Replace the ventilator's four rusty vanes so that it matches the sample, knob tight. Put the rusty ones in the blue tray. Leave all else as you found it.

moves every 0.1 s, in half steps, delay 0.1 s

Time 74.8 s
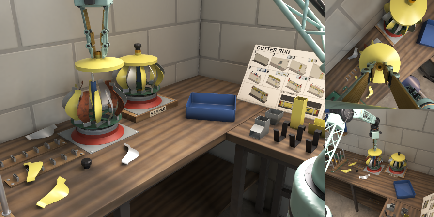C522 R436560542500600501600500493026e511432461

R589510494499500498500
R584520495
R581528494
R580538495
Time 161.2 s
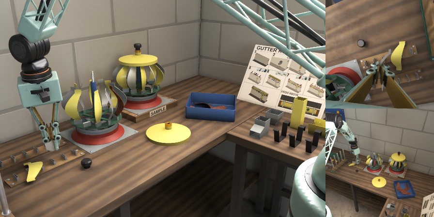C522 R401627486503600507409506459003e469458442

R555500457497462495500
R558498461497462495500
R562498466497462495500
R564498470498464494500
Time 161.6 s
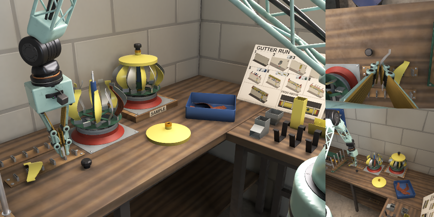C522 R412627477503600508424507436003e473450438

R568500475498464494500
R568502479498462494500
R572506484497462495500
R574506487497464495500
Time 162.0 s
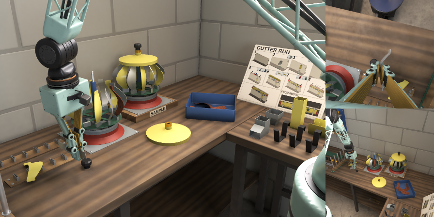C522 R426628472503600508445508417003e478444436

R578508489497464495500
R580510493498462494500
R583512496498462494500
R584512497498462494500
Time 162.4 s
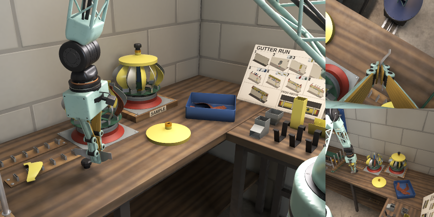C522 R443629469503600508469508405003e484439437

R586514501498464494500
R586514503498464494500
R581514504498464494500
R576514503499468496500
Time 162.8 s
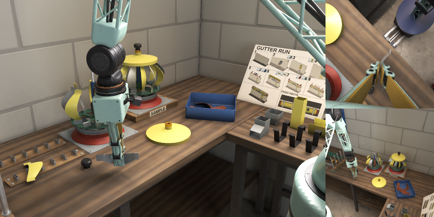C522 R461632470503600507496507400003e489436442

R560516502499476496500
R543520502499482496500
R523524501499490496500
R510524500500496497500
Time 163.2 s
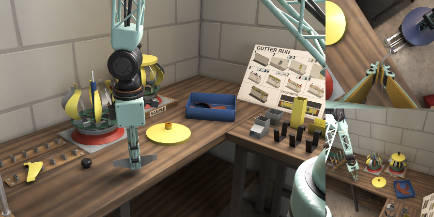C522 R472636470503600507514507401003e492437447

R502516499
hold
hold
hold
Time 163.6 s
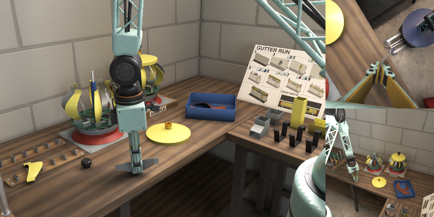C522 R473639470504600508514507401003e490440448

R500500500500500500510
R500500500500500500508
hold
hold
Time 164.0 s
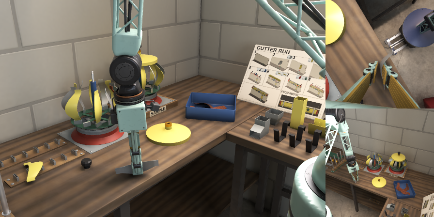C522 R473639470504600508514507401016e490439448

R500500500500500500510
hold
hold
hold
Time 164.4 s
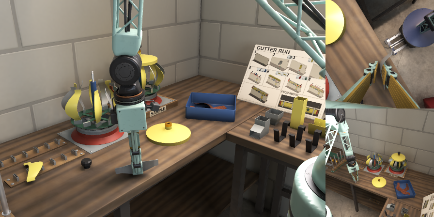C522 R473639470504600508514507401020e490439448

hold
hold
R500500500500500500512
hold
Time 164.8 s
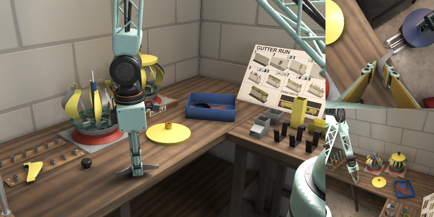C522 R473639470504600508514507401028e490439448

hold
hold
R500500500500500500516
hold
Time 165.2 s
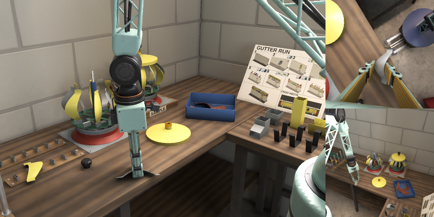C522 R473639470504600508514507401040e490439448

hold
hold
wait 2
R499482498
R499466498
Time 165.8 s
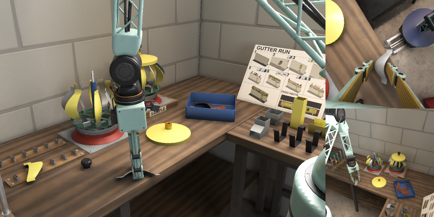C522 R473639470504600508514507401053e490439448

R502464496498502501500
R503476498494506502500
R504488499490508502500
R506496498488508504497
